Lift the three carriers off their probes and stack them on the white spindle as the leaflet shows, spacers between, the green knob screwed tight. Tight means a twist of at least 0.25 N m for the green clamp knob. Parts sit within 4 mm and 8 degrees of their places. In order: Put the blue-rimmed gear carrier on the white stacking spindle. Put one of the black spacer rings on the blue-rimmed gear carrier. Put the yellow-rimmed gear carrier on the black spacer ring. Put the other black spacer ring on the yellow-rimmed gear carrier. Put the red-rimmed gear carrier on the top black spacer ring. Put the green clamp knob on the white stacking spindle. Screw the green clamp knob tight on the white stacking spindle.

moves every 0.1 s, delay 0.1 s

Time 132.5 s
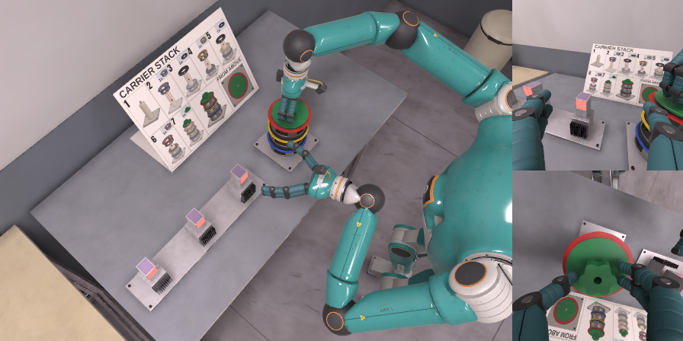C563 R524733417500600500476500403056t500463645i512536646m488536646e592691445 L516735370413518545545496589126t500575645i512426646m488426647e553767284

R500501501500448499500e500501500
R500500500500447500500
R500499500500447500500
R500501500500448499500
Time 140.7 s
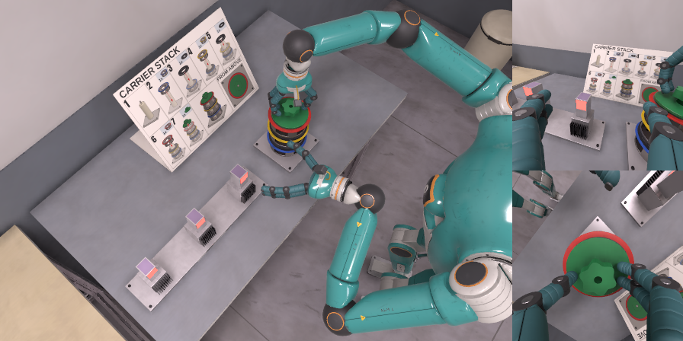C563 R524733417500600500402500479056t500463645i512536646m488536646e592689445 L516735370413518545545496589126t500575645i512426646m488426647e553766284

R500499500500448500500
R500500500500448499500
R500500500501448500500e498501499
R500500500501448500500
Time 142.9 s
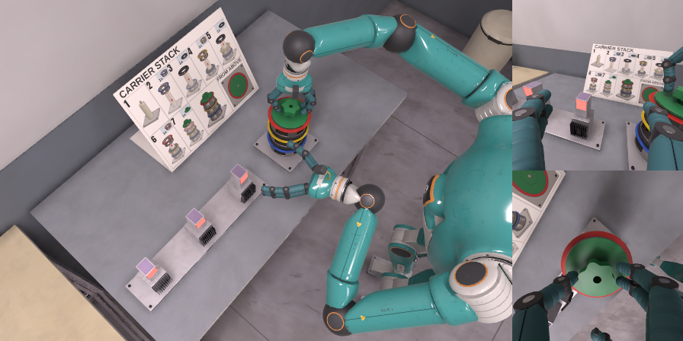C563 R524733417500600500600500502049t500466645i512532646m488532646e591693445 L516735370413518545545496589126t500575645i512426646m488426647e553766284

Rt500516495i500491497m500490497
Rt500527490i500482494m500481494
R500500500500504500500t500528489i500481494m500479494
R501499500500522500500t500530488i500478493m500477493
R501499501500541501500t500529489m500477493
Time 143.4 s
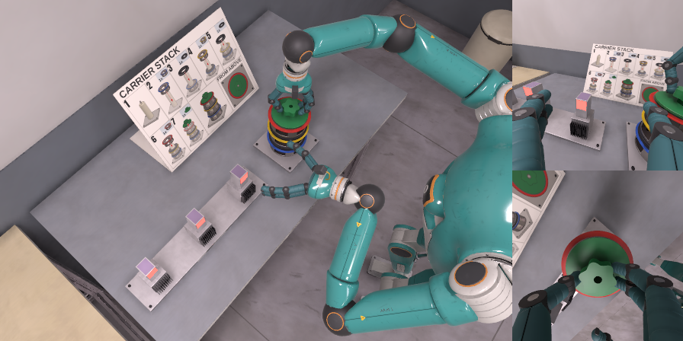C563 R524733416500600500600500495039t500471645i512527646m488528646e591693445 L516735370413518545545496589126t500575645i512426646m488426647e553766284

R501499501500550501500
R501499500500552500500e500496499
R501499500500552500500
R501499500500552501500
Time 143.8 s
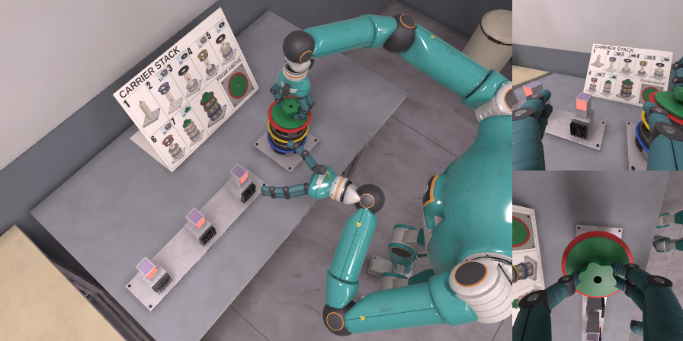C563 R524733417500600500570500429039t500471645i512526646m488527646e591692445 L516735370413518545545496589126t500575645i512426646m488426647e553766284

R501499500500552501500e502496501
R501499500500552500500
R501499500500552500500
R501499499500552501500e502495501
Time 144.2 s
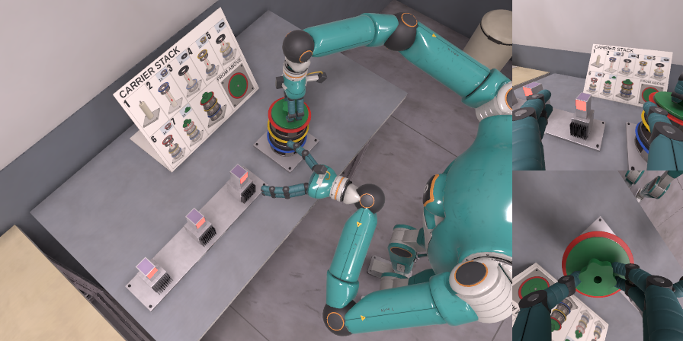C563 R524734417500600500499500400039t500471645i512526646m488527646e591692445 L516735370413518545545496589126t500575645i512426646m488426647e553766284

R501499499500552501500
R501499499500552500500
R501499499500552500500
R501500499500552500500e501494499
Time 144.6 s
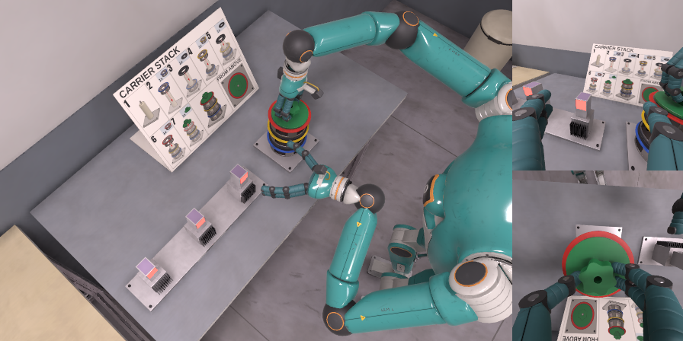C563 R524734417500600500435500424039t500471645i512527646m488528646e592690445 L516735371413518545545496589126t500575645i512426646m488426647e553766284

R501500499500551500500
R501499499500551500500
R500500499500551500500
R500500499500552501500
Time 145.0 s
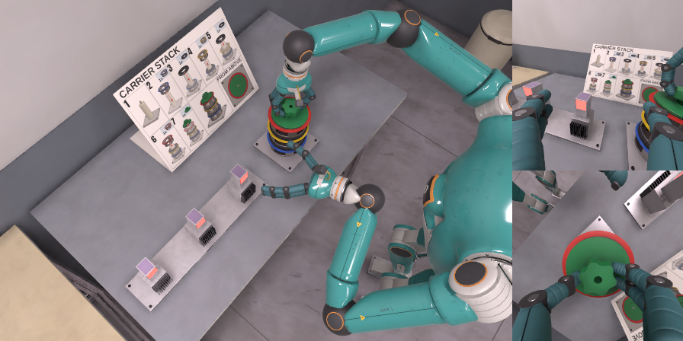C563 R524734417500600500400500502039t500471645i512527646m488528646e592689445 L516735370413518545545496589126t500575645i512426646m488426647e553767284

R500500499500552501500e502495500
R500500499500551500500
R500500499500552500500
R500500499500552500500e500495498
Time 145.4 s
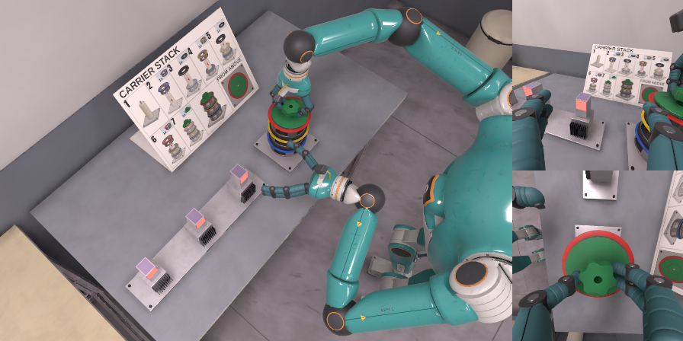C563 R524734417500600500431500572039t500471645i512527646m488528646e593687444 L516735370413518545545496589126t500575645i512426646m488426647e553766284

R500500499500551500500
R500500500500552501500
R500500500500552501500e502495500
R500500500500551500500
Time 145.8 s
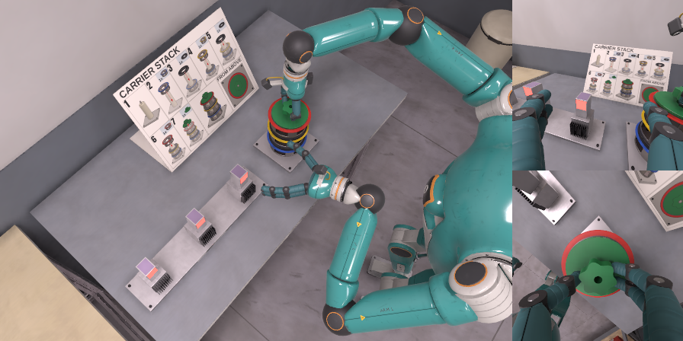C563 R524734417500600500503500600039t500471645i512527646m488528646e593685444 L516735370413518545545496589126t500575645i512426646m488426647e553766284

R500500500500551500500
R500500500500548500500e501494498
R500500500500530500500
R500500501500511500500
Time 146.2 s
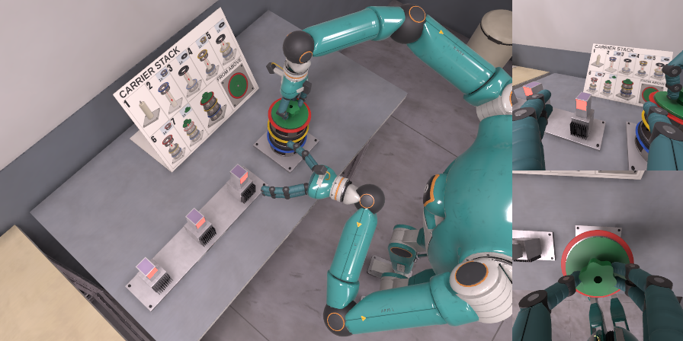C563 R524734416500600500564500577039t500471645i512527646m488528646e594683443 L516735370413518545545496589126t500575645i512426646m488426647e553766284

hold
hold
R501500500500502500500t500522492i500484495m500482495
R501500500500504500500t500508498i500494499m500494499
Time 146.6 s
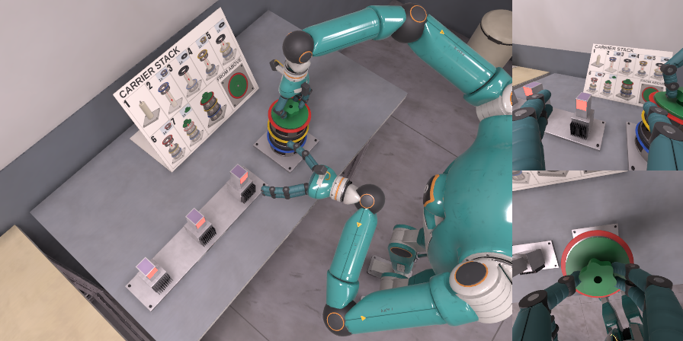C563 R524734416500600500571500570039t500471645i512527646m488528646e594683443 L516735370413518545545496589126t500575645i512426646m488426647e553766284

R500500501500504500500t500499500i500501500m500501500
Rt500498500i500502500m500502500
R500500500t500498500i500504500m500503500
R500500500500495500500t500497500i500504500m500504500
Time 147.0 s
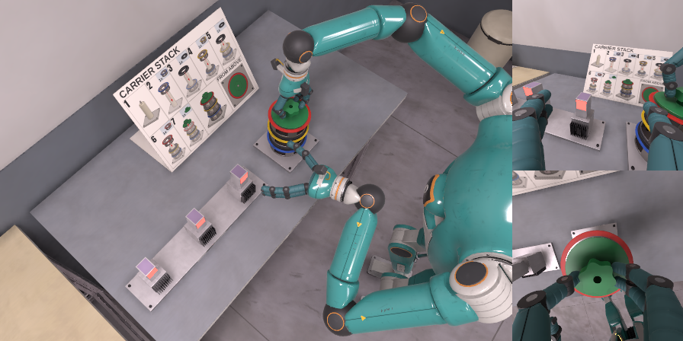C563 R524734417500600500574500567044t500468645i512528646m488529646e594683443 L516735370413518545545496589126t500575645i512426646m488426647e553766284

R500500500500476500500t500494500i500506500m500506500
R500500500500456500500i500505500
R500500500500448500500t500497500
R500500500500447500500i500503501e498502500
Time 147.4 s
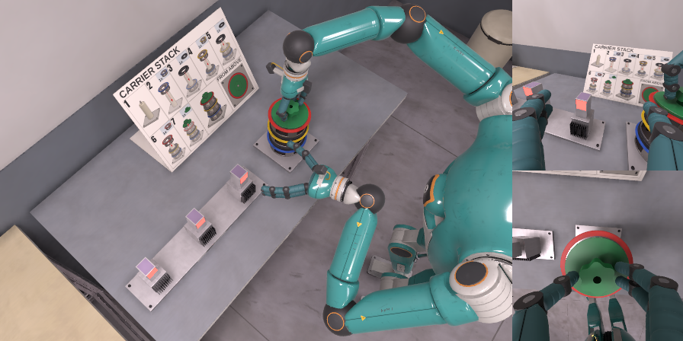C563 R524734417500600500537500593054t500463645i512534646m488535646e593685444 L516735370413518545545496589126t500575645i512426646m488426647e553766284

R500500500500447499500
R500499499500447500500
R500500500500447500500t500500501
R500500501500446500500e499503501
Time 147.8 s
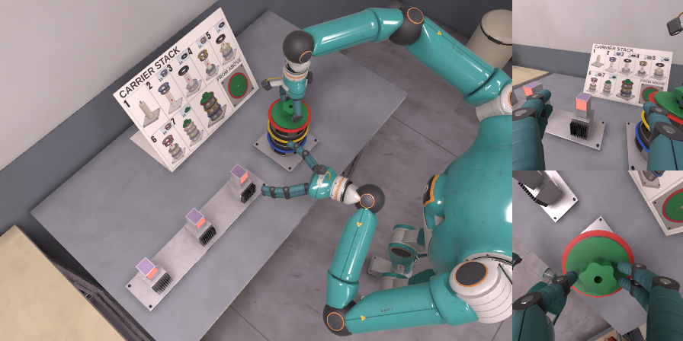C563 R524733416500600500458500591056t500463645i512536647m488535646e593687444 L516735370413518545545496589126t500575645i512426646m488426647e553766284

R500501500500446500500
R500500500500447500500
R500500500501447499500e499502499
R500500500501447499500
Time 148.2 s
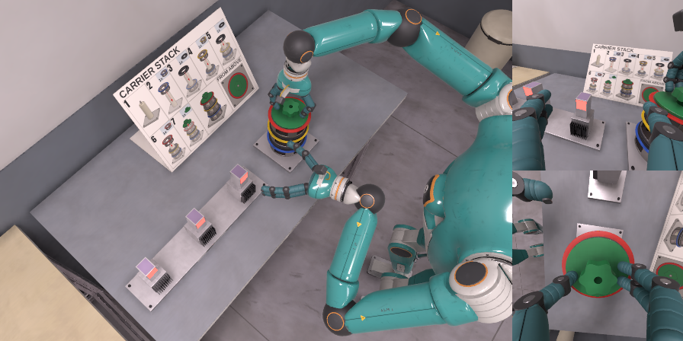C563 R524734417500600500405500531056t500463646i512536647m488535646e593688445 L516735370413518545545496589126t500575645i512426646m488426647e553766284

R500500499500447500500
R500500500500447500500
R500500501500447499500e499500499
R500500500500446499500
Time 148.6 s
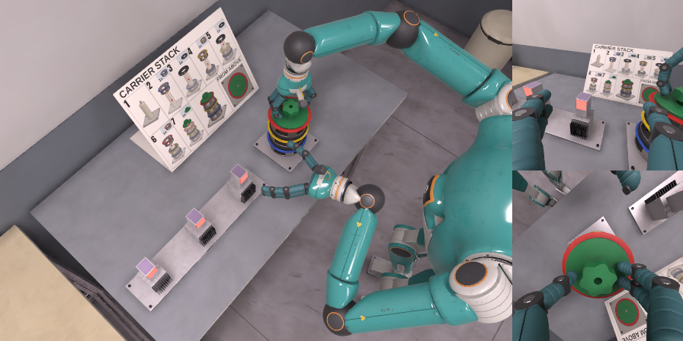C563 R524734417500600500412500453056t500463646i512536647m488535646e592690445 L516735370413518545545496589126t500575645i512426646m488426647e553766284

R500500499500446500500
R500500500500447500500
R500500500500447499500
R500500500501447499500e500500499
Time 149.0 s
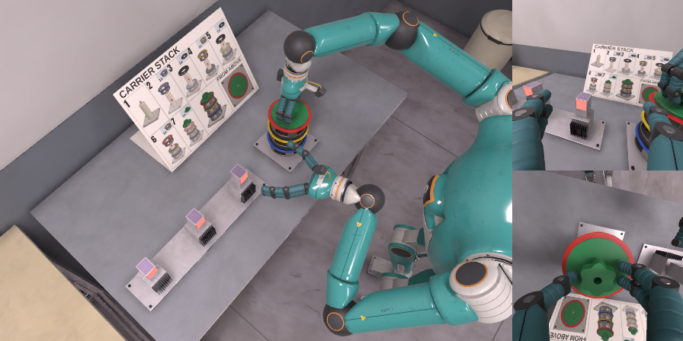C563 R524734417500600500465500406056t500463646i512536647m488535646e592691445 L516735370413518545545496589126t500575645i512426646m488426647e553766284

R500500500500447500500
R500499500500446500500
R500501500500446499500
R499501499500447499500e500501499
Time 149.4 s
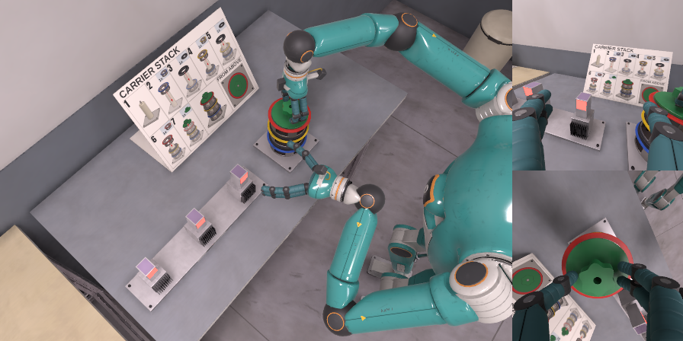C563 R524733417500600500553500415056t500463646i512536647m488535646e591693445 L516735370413518545545496589126t500575645i512426646m488426647e553766284

R499500500500447500500
R500499501500447500500
R501500501500447500500
R500500500500450500500e501500501
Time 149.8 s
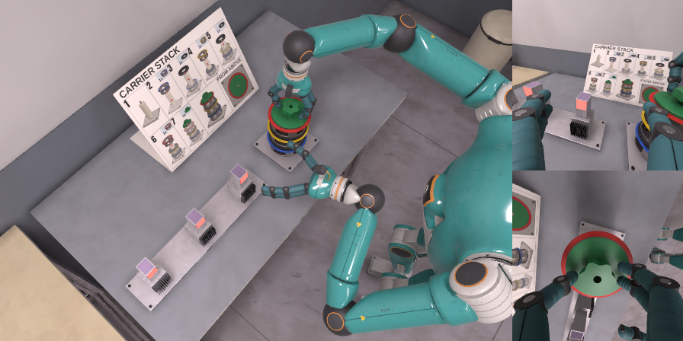C563 R524734417500600500598500480056t500463646i512536647m488535646e591694445 L516735370413518545545496589126t500575645i512426646m488426647e553766284

R500500500500469500500
hold
R500500500
hold
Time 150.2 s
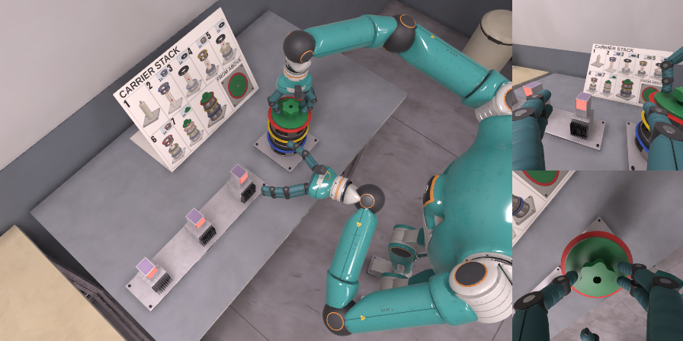C563 R524734417500600500598500518056t500463646i512536647m488535646e591693445 L516735370413518545545496589126t500575645i512426646m488426647e553766284

Rt500505500i500496500m500496501
Rt500512500i500488500m500489501
Rt500503499i500497499m500498500
Rt500513497i500489498m500490498
Rt500522492i500484495m500485495
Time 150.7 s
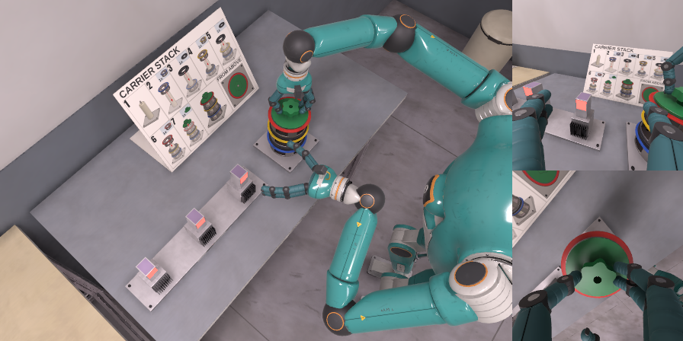C563 R524734417500600500598500518044t500469646i512530647m488529647e591693445 L516735370413518545545496589126t500575645i512426646m488426647e553766284

Rt500530488i500477493m500478493
R501499500500503500500
R501499500500521500500t500530488i500477493m500479493
R501499500500541500500m500479494
R501499500500550500500
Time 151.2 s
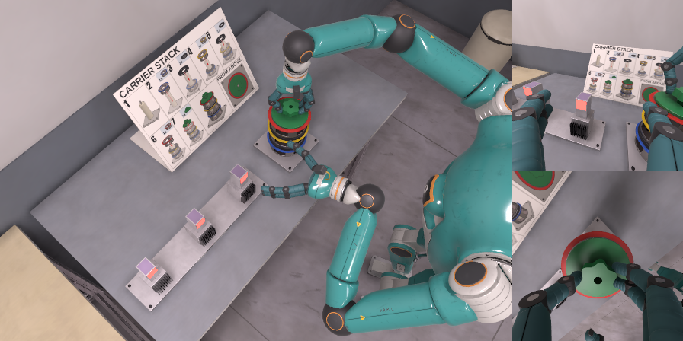C563 R524734417500600500600500495039t500471645i512528646m488527646e591694445 L516735370413518545545496589126t500575645i512426646m488426647e553766284

R501499499500552501500e500497500
R501499499500552501500
R501499499500552501500e501495500
R501499499500552500500
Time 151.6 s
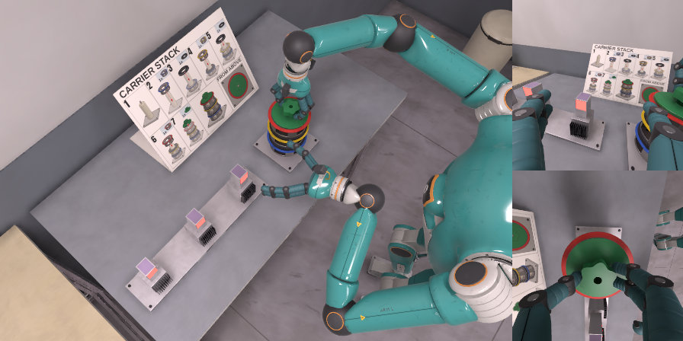C563 R524734417500600500568500427039t500471645i512528646m488526646e591692445 L516735371413518545545496589126t500575645i512426646m488426647e553766284

R501499499500552500500
R501499499500552501500e502496501
R500499499500552501500
R500499499500552501500
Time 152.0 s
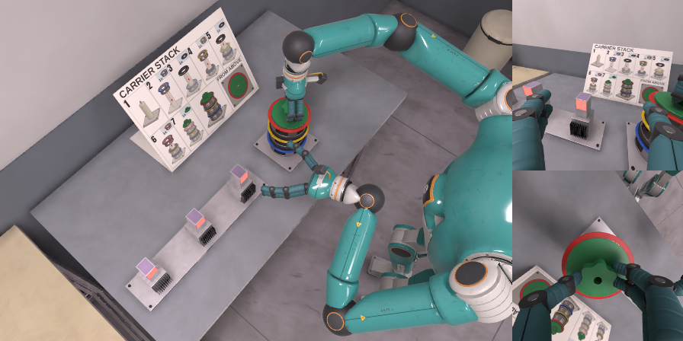C563 R524734417500600500506500400039t500471645i512528646m488527646e592692445 L516735371413518545545496589126t500575645i512426646m488426647e553766284

R500499499500552500500
R500499499500552500500e501496499
R500499499501551500500
R500499499500551500500
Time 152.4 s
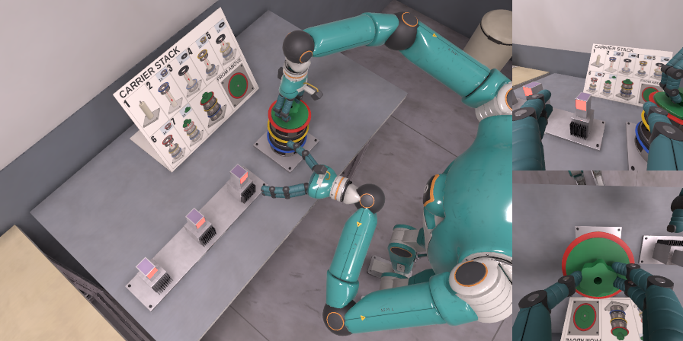C563 R524734417500600500433500426039t500471645i512528646m488527646e592691445 L516735371413518545545496589126t500575645i512426646m488426647e553766284

R500500500500552501500e502493500
R500500500500552501500
R500499500500551500500
R500500500500551500500
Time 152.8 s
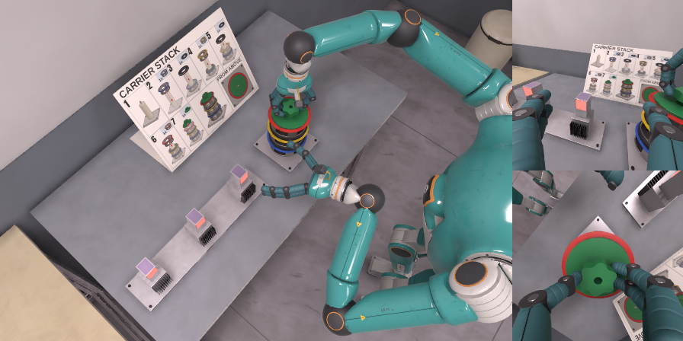C563 R524734417499600500400499505039t500471645i512528646m488527646e593689445 L516735370413518545545496589126t500575645i512426646m488426647e553767284

R500500500500552500500
R500500500500552500500e500495498
R500500500500550500500
R500500500500543500500
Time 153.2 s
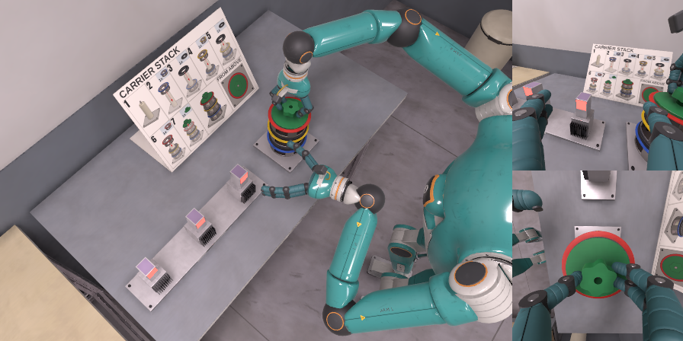C563 R524734417500600500426500568039t500471645i512528646m488527646e593688444 L516735370413518545545496589126t500575645i512426646m488426647e553767284

R500500500500535500500
R501500500500527500500
R501500500500521500500e502496500
R501500500500518500500
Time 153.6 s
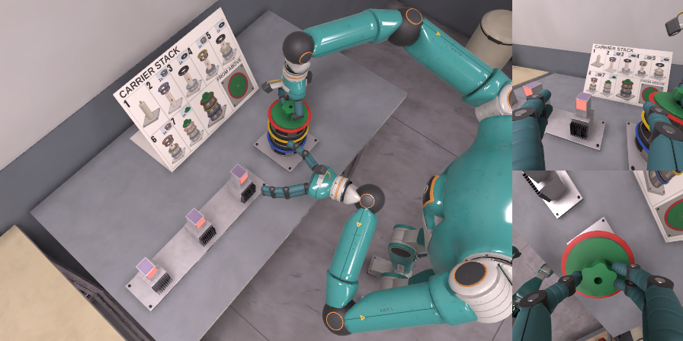C563 R524734417500600500476500597039t500472645i512528646m488527646e593686444 L516735370413518545545496589126t500575645i512426646m488426647e553766284

R501500500500518500500
R501500500500518500500
R501500500500518500500
R501499500500514500500
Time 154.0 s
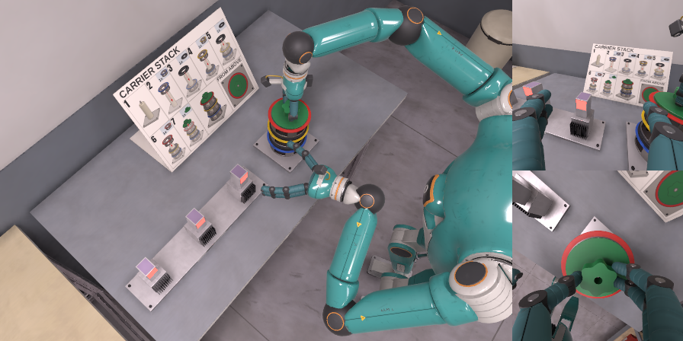C563 R524734417500600500499500600039t500472645i512528646m488527646e593686444 L516735370413518545545496589126t500575645i512426646m488426647e553766284

R501499500500509500500
R500500500500499500500
hold
hold
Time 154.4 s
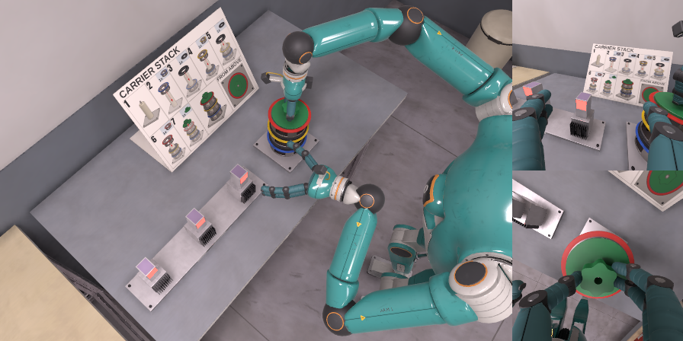C563 R524734416500600500510500600039t500472644i512528646m488527646e593686444 L516735370413518545545496589126t500575645i512426646m488426647e553766284

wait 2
R501499500t500525491i500480494m500481494
Rt500511497i500491498m500492498
Rt500499500i500501500m500501500
Rt500498500i500502500m500502500
R500499500t500497500i500503500m500503500
R500498500t500497500i500503500m500504500
R501492500t500489500i500510500m500511500
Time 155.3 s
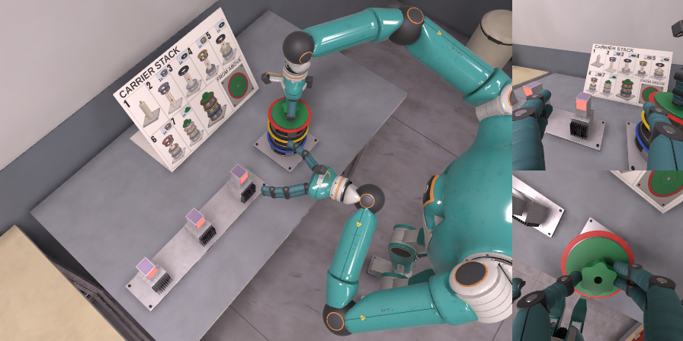C563 R524734417500600500509500600045t500468645i512531646m488530646e593686444 L516735370413518545545496589126t500575645i512426646m488426647e553766284

R504485502499500502500i500510500m500511500
R513480507497500505500
R523480513495500508500m500505500
R533486520493500511500i500502500
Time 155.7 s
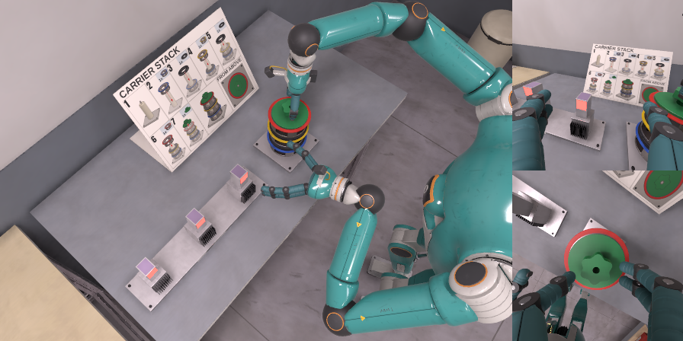C563 R528727418495600497509503600065t500458645i512540646m488540646e601683452 L516735370413518545545496589126t500575645i512426646m488426647e553766284

R541493525492500513500
R545497526491500515500e570505549
R545498524491500515500e573507540
R537499519493500512500e563507527
